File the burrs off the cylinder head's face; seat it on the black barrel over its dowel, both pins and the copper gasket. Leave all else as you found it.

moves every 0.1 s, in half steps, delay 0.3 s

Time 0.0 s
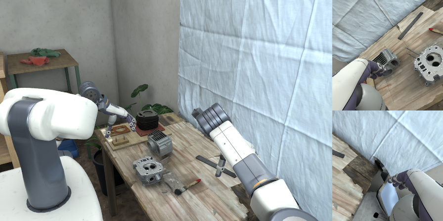C525 R546633417500600500588500547096t515488623i521606624m504606625r487607622l472604602e548606328 L446647498500600500412500453096t515512623i521394624m504394625r487393622l472396602e371656465

hold
R500498500 L500496500
R500488500e500488500 L500488500e500488500
R500476500e500474500 L500476500e500476500
R500462500e500462500 L500464500e500464500
R500454500e500458500 L500454500e501456502
R500444500e498450501 L500444500e503448505
R500448500e498452501 L500448500e502450504
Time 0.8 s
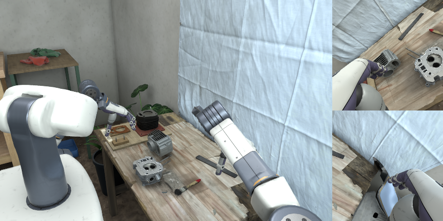C525 R546630417500600500588500547096t515488623i521606624m504606625r487607622l472604602e548604328 L446645498500600500412500453096t515512623i521394624m504394625r487393622l472396602e371653465

R500454500e500454500 L500454500e500454500
R500458500e500456500 L500458500e499456498
R500456500e500454500 L500456500e499456498
R500454500e500454500 L500454500e500454500
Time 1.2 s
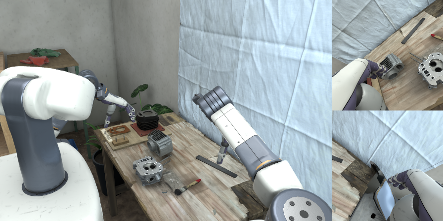C525 R546620417500600500588500547096t515488623i521606624m504606625r487607622l472604602e548594328 L446634498500600500412500453096t515512623i521394624m504394625r487393622l472396602e371644466

R500454500e500454500 L500454500e500454500
R500454500e500456500 L500456500e500456500
R500454500e500456500 L500456500e500456500
R500456500e500456500 L500456500e500456500
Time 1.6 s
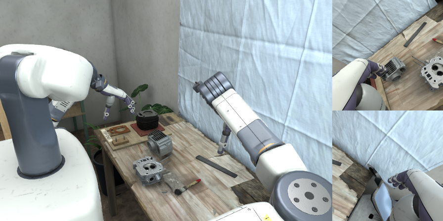C525 R546611417500600500588500547096t515488623i521606624m504606625r487607622l472604602e548585328 L446625498500600500412500453096t515512623i521394624m504394625r487393622l472396602e371635466

R500458500e500456500 L500456500e500456500
R500458500e500456500 L500456500e500456500
R500458500e500456500 L500458500e499458498
R500456500e500454500 L500456500e500456500
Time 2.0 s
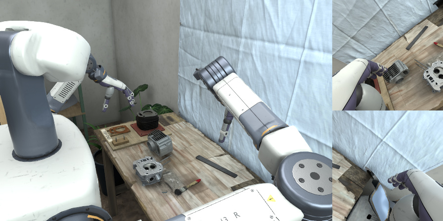C525 R546602417500600500588500547096t515488623i521606624m504606625r487607622l472604602e548576328 L446616498500600500412500453096t515512623i521394624m504394625r487393622l472396602e371626466

R500458500e500458500 L500458500e499458498
R500462500e502460499 L500464500e498460496
R500472500e502468499 L500474500e496468493
R500486500e502482499 L500486500
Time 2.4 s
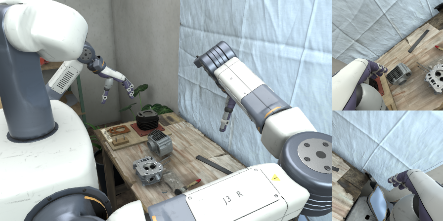C525 R546593417500600500588500547096t515488623i521606624m504606625r487607622l472604602e548567328 L446607498500600500412500453096t515512623i521394624m504394625r487393622l472396602e371617466

hold
hold
hold
hold
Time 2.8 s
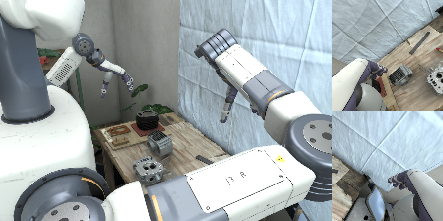C525 R546587417500600500588500547096t515488623i521606624m504606625r487607622l472604602e548561328 L446602498500600500412500453096t515512623i521394624m504394625r487393622l472396602e371610465

hold
hold
B500505501
B500512503
B500521505
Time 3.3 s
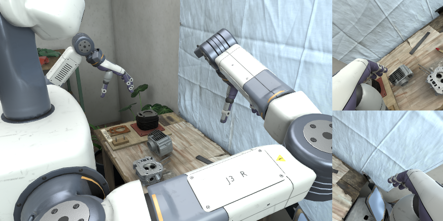C525 R546587417500600500588500547096t515488623i521606624m504606625r487607622l472604602e548561328 L446602498500600500412500453096t515512623i521394624m504394625r487393622l472396602e371610465

B500529506
B500537508
B500544510
B500551511
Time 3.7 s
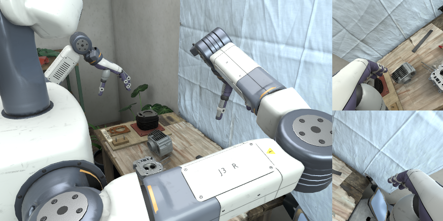C525 R543587424500600500588500548096t515488623i521606624m504606625r487607622l472604602e546561333 L442601504500600500412500452096t515512623i521394624m504394625r487393622l472396602e368610468

B501556512
B502561513
B502564514
B503568515
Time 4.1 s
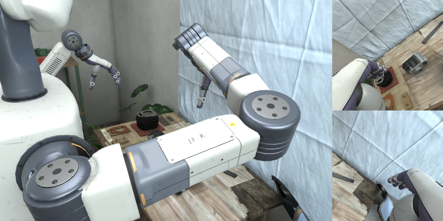C525 R531587445500600500586500550096t515488623i521606624m504606625r487607622l472604602e537561353 L428601522500600500414500450096t515512623i521394624m504394625r487393622l472396602e355610483

B504569516
B504570516
B505570515
B507570515
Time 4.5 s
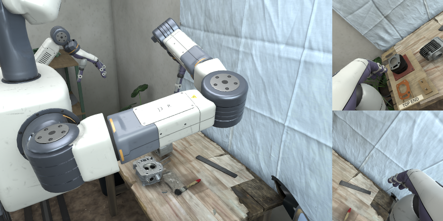C525 R513587475500600500584500554096t515488623i521606624m504606625r487607622l472604602e525561382 L407601547500600500416500446096t515512623i521394624m504394625r487393622l472396602e337610505

B507567515
B507564514
B508560513
B508555513
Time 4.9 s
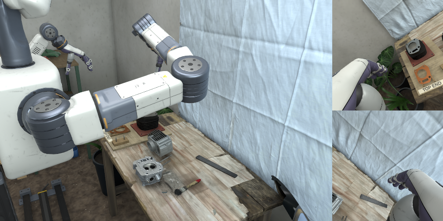C525 R495587507500600500581500558096t515488623i521606624m504606625r487607622l472604602e510561415 L385602574500600500419500442096t515512623i521394624m504394625r487393622l472396602e317610528

B507550512
B506544510
B506536508
B506529506
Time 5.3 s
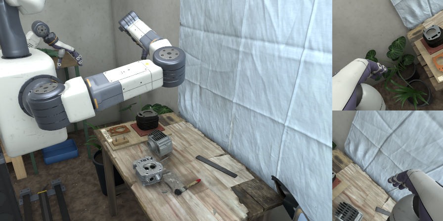C525 R479587534500600500579500561096t515488623i521606624m504606625r487607622l472604602e497561443 L366602597500600500421500439096t515512623i521394624m504394625r487393622l472396602e300610549

B504521505
B502513503
B501505501
hold
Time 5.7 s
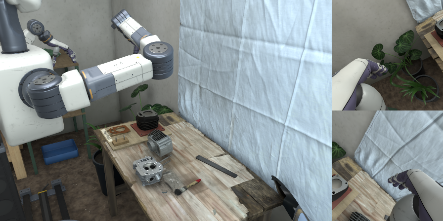C525 R469587550500600500578500563096t515488623i521606624m504606625r487607622l472604602e489561461 L356602610500600500422500437096t515512623i521394624m504394625r487393622l472396602e289610562

hold
hold
hold
hold
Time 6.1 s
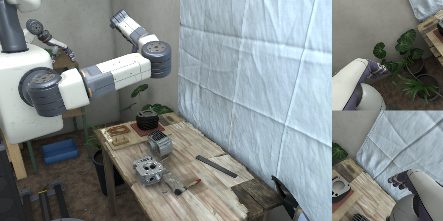C525 R468587552500600500577500563096t515488623i521606624m504606625r487607622l472604602e487561465 L354602612500600500423500437096t515512623i521394624m504394625r487393622l472396602e287610564

hold
hold
hold
Li499500500m500507500r500502500
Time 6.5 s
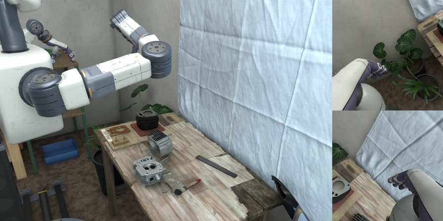C525 R468587552500600500577500563096t515488623i521606624m504606625r487607622l472604602e487561465 L354602612500600500423500437096t515512623i521394624m504394625r487393622l472396602e287610564

Li497500500m500533494r500520501l501508504
Li495500500m501556473r501552487l503537506
Li495500500m502552456r502563458l507561486
Lm502529460r502544447l507555457
Lm501509477r502516459l505528452
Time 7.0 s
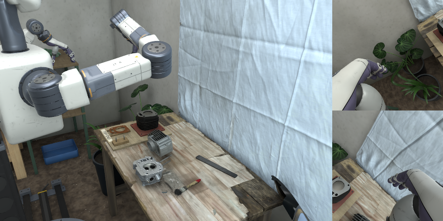C525 R468587552500600500577500563096t515488623i521606624m504606625r487607622l472604602e487561465 L354602612500600500423500437096t515512623i520394624m504404625r487398622l472397603e287610564

Lm501503492r501502485l501504471
Lm500501494l500499491
Lm500500496r500500498l500500498
Lr500500498l500500498
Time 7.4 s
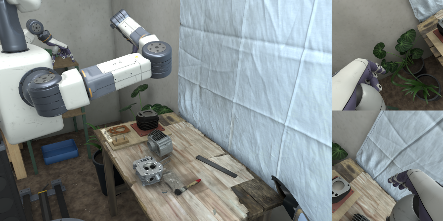C525 R468587552500600500577500563096t515488623i521606624m504606625r487607622l472604602e487561465 L354602612500600500423500437072t515512623i515395624m506456580r490460572l480462570e287610564

Rt507504501i500503499m500501500 Lr500500498
Rt537527501i501509496m500509499r500504499 Lr500500499
Rt558557487i503525486m500522495r499513495l497504497
Rt551582467i505531479m500539482r496528485l494509493 Lr500499499
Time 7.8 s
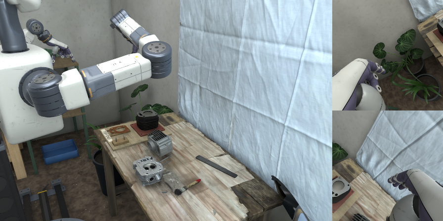C525 R468587552500600500577500563096t515488623i521606624m504606625r487607622l472604602e487561465 L354602612500600500423500437072t515512623i515395624m506457575r490461568l479461560e287610564

Rt512589453i505530475m500536479r495531480l490516486
Rt487564462l491516485
Ri501504496m501508493l494508492
Rt488509496i499498502m500499501r500503497l497503497
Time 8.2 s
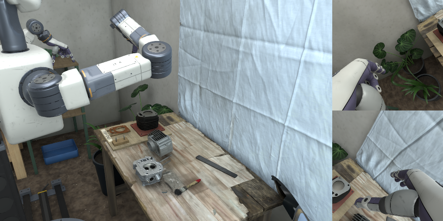C525 R468587552500600500577500563075t572538613i524627613m504629620r486620616l470606601e487561465 L354602612500600500423500437072t515512623i515395624m506457575r490461567l479461559e287610564

Rt495494506i493475519m500472518r501490509l499499500
Rt492479512i490441528m499426517r503449521l502477512
Rt482465511i492420521m501401481r506409500l510437506
Rt470456501i497434507m503423454r506412460l515425477
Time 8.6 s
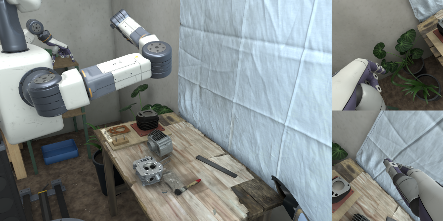C525 R468587552500600500577500563030t560601576i526640601m504651604r482642600l462618592e487561465 L354602612500600500423500437072t515512623i515395624m506457575r490460567l479461559e287610564

Rt471462494i500464498m502465454r504449445l512447456
Rt481475495m501493478
Rt490489497i500496499m500499493l503498484
Rt496498497l501500495
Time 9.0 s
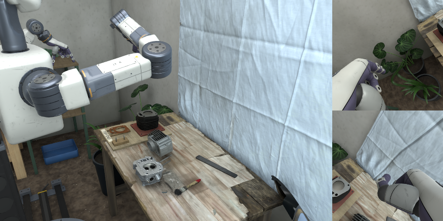C525 R468587552500600500577500563000t542570588i516564628m505551597r488554604l470557598e487561465 L354602612500600500423500437072t515512623i515395624m506457575r490460567l479461559e287610564

Rt498499497i501495499
hold
L502502499
L504508500497500499500
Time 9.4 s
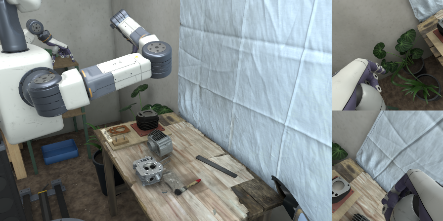C525 R468587552500600500577500563000t522545583i517551626m506544574r490540566l477538561e487561465 L354602612500600500423500437072t515512623i515395624m506457575r490460567l479461559e287610564

L508514502496498497500
L513522502494498497500e512516500
L519528501493498495500e516524500
L526536502490498494500e518528499
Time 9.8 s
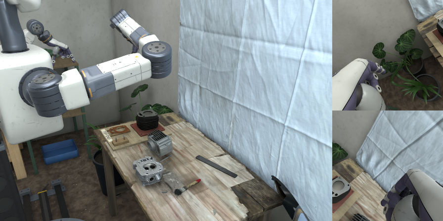C525 R468587552500600500577500563000t521544580i517548624m506544574r490540566l478539560e487561465 L355603612500600499423500437072t515512623i515395624m506457575r490460567l479461559e287610564

L530542501489498492500e520528498
L538546499486498492500e524532498
L548552496486500492500e531536499
L558556493484500491500e537540500
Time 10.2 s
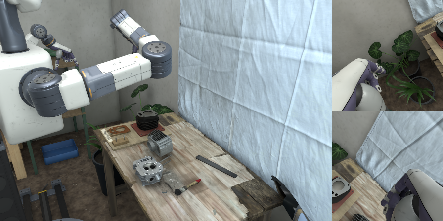C525 R468587552500600500577500563000t521544580i517548624m506544574r490540566l478539560e487561465 L359609612504600493424498435072t515512623i515395624m506457575r490460567l479461559e289614564

L568558487484502491500e541542500
L579558482483502489500e547542502
L591560475481504490500e554544502
L601560467481506490500e564544504
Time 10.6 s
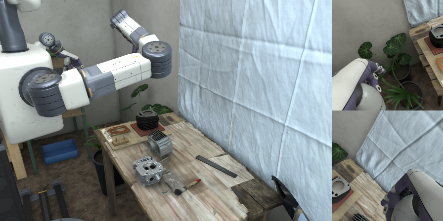C525 R468587552500600500577500563000t521544580i517548624m506544574r490540566l478539560e487561465 L369619610510598482424496436072t515512623i515395624m506457575r490460567l479461559e295621564

L612554459484510491500e571542504
L622548448484512491500e575538504
L632542436484514493500e583534505
L638536426486516492500e587530504
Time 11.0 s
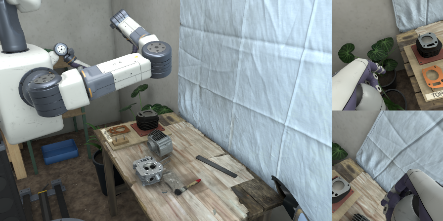C525 R468587552500600500577500563000t521544580i517548624m506544574r490540566l478539560e487561465 L388631604515594469421493439072t515512623i515395624m506457575r490460567l479461559e306630565

L642528414489518492500e592526506
L643520403492520493500e597518506
L641510392494522494500e599510505
L638502382499524494500e603502505
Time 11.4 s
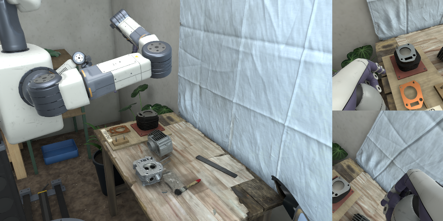C525 R468587552500600500577500563000t521544580i517548624m506544574r490540566l478539560e487561465 L415639591516589458415491449072t515512623i515395624m506457575r490460567l479461559e322636566

L631496373502526495500e605496504
L621492367504526495500e604488502
L611490361509528495500e601480501
L596488360511528496500e598474500
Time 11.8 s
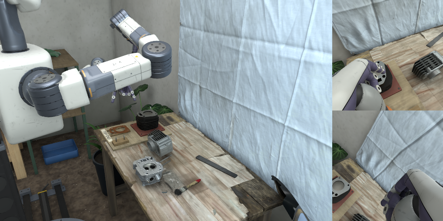C525 R468587552500600500577500563000t521544580i517548624m506544574r490540566l478539560e487561465 L443641569512588453407493464072t515512623i515395624m506457575r490460567l479461559e342639567

L583490361514528497500e597468497
L570492366518526495500e591464495
L556496371520526496500e586460494
L544500377520524496500e580456492
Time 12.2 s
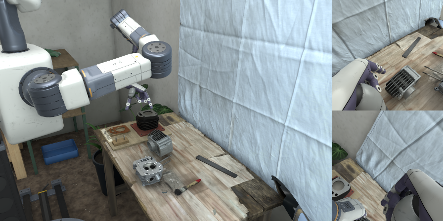C525 R468587552500600500577500563000t521544580i517548624m506544574r490540566l478539560e487561465 L464639541504590457402496482072t515512623i515395624m506457575r490460567l479461559e363635568

L535504389523524496500e574454489
L527510400523522496500e567452488
L519514410525520495500e562452488
L513516424524518494500e555454488
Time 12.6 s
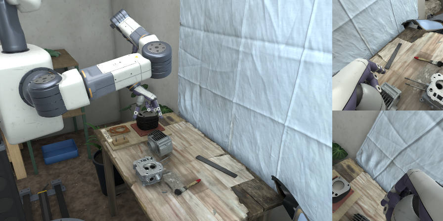C525 R468587552500600500577500563000t521544580i517548624m506544574r490540566l478539560e487561465 L475639516500595470400500500072t515512623i515395624m506457575r490460567l479461559e381627566

L509518433522518495500e550456486
L507520446520516496500e543458487
L504520457520514496500e538462486
L502520467519512497500e532466487
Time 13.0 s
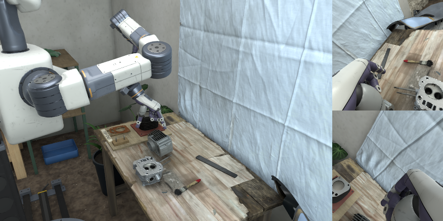C525 R468587552500600500577500563000t521544580i517548624m506544574r490540566l478539560e487561465 L479642499500599487401502514072t515512623i515395624m506457575r490460567l479461559e394617564

L501516472517510498500e526468490
L500516479514508497500e522474490
L501512486511508496500e515480494
L500510491508506498500e511486494
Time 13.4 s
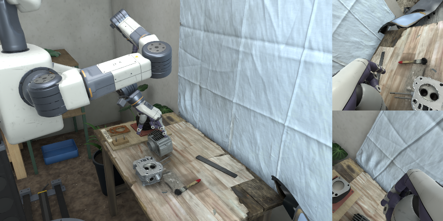C525 R468587552500600500577500563000t521544580i517548624m506544574r490540566l478539560e487561465 L480646492502600500403502523072t515512623i515395624m506457575r490460567l479461559e402609561

Le507490496
hold
L500500500500500500500
hold
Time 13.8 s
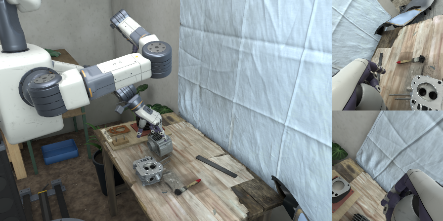C525 R468587552500600500577500563000t521544580i517548624m506544574r490540566l478539560e487561465 L480648489504600508404501528072t515512623i515395624m506457575r490460567l479461559e406605560

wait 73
R496504500500500504500
R489512501501498511500
R482520501502498517500
R475524500505496525500
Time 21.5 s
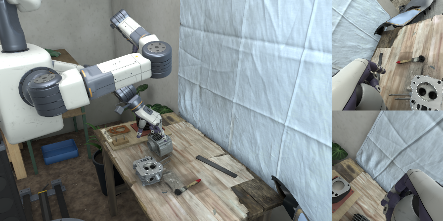C525 R468587552500600500577500563000t521544580i517548624m506544574r490540566l478539560e487561465 L480648489504600509404501529072t515512623i515395624m506457575r490460567l479461559e406604560

R465530499505496534500e511532487
R455534497505496543500e511540487
R443532497505496550500e509544488
R433528494505494559500e511554487
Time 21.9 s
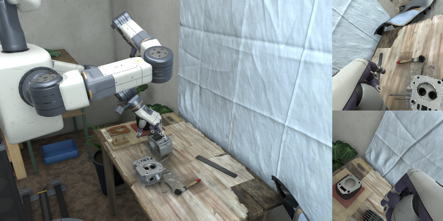C525 R463591552486599502575510565000t521544580i517548624m506544574r490540566l478539560e488565464 L480648489504600509404501529072t515512623i515395624m506457575r490460567l479461559e406604560

R424520491504494564500e510562481
R420510487505494571500e507568480
R419500481504496578500e506574474
R421482477503498583500e502578474
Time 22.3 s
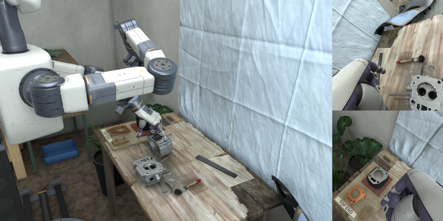C525 R450597551451587504565533568000t521544580i517548624m506544574r490540566l478539560e491574461 L480648489504600509404501529072t515512623i515395624m506457575r490460567l479461559e406605560

R431464474503500588500e499582469
R444448474502504595500e497584461
R463434470499506601500e491590455
R487422468495508606500e486590453
